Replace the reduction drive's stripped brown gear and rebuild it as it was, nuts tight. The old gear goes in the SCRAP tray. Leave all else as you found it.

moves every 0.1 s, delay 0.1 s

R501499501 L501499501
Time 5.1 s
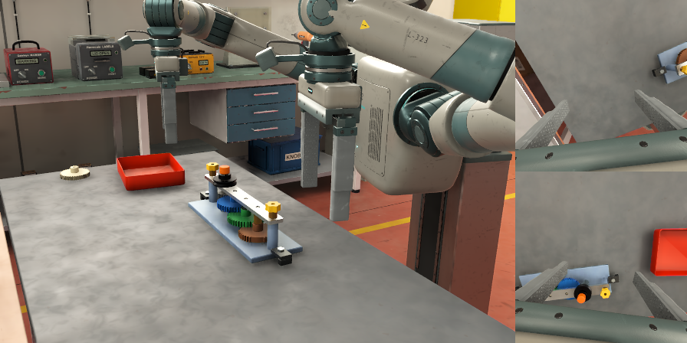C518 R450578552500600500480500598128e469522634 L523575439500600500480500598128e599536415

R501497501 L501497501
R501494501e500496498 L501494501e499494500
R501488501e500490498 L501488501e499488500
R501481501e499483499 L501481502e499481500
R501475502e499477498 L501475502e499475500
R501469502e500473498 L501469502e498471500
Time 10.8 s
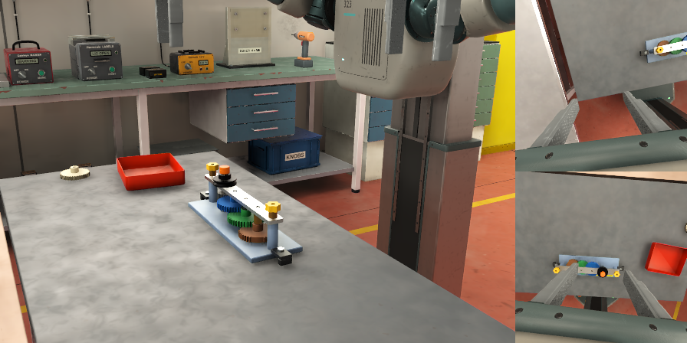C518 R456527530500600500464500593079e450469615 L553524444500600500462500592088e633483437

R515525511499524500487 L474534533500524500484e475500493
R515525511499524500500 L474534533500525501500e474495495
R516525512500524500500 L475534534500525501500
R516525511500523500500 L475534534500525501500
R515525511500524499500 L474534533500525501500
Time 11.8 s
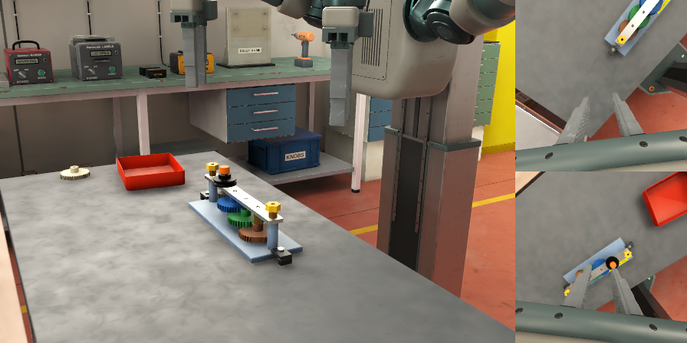C518 R468549538500600500530500595037e447473620 L531553469501600500530500595043e607479434

R515525511499524500500 L475534533500524501500
R515525511500524500500 L475534533500524501500
R515525511500524500500 L474534533500525501500
R515525511500524500500 L474534533500525501500e446505507
R516525511500523500500 L473534534501525500500
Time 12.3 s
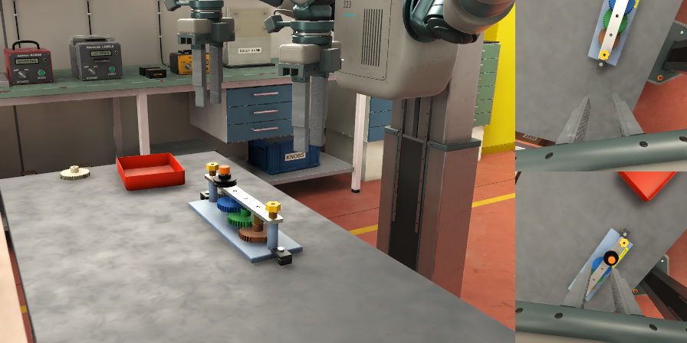C518 R474560542500600500560500580037e446474620 L520567482500600499561500579043e587478435

R515525511499523500500 L474534534501524500500
R515525510499523500500 L475533532500524501500
R514524510500522500500 L479528528500521501500
R513520509500519499500 L483522522500516501500
R509513506500513500500 L490513514500510501500
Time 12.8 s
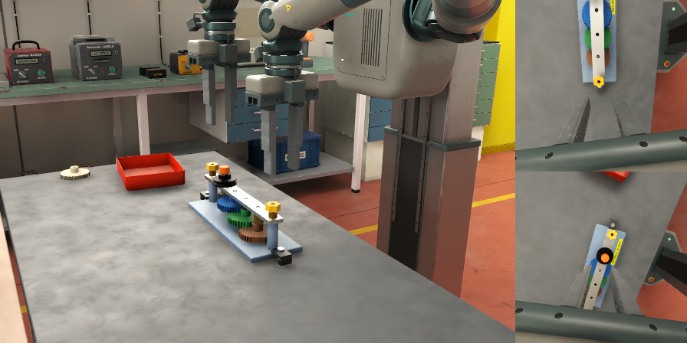C518 R480570546500600500583500556037e446477619 L510581495501600499584500554043e565482439

L496506508
hold
hold
hold
L500499501
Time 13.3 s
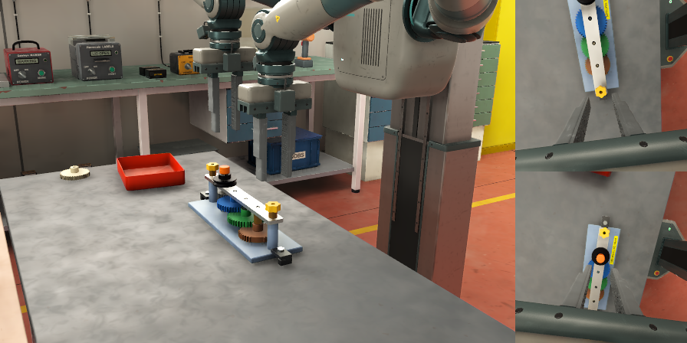C518 R482574547500600500589500546037e446478618 L507585498500600500589500546043e560484440

hold
R500499502
L501498502
R501498503
hold
hold
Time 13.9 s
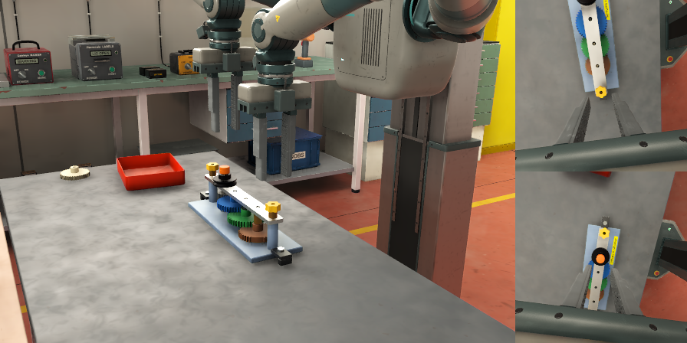C518 R482574547500600500589500546037e446478619 L507585498500600500589500546043e560484441

hold
R500509501e499505498
R499520501e498511495
R499536502
R498547503 L500499501
R498550503
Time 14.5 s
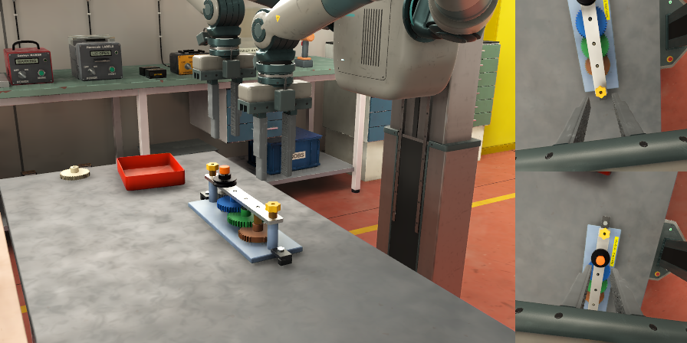C518 R481579547500600500589500546037e445481618 L507585498500600500589500546043e560484441

R499545503
R500533502
R501522502
R501512501
hold
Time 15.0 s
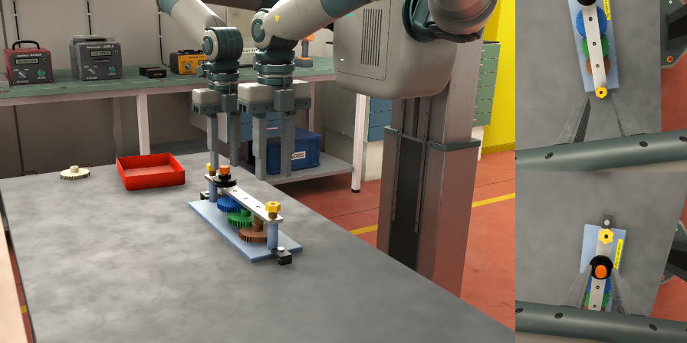C518 R481596548500600500589500546037e443493615 L507585498500600500589500546043e560484441

hold
hold
hold
R501499501500500500463
hold
hold
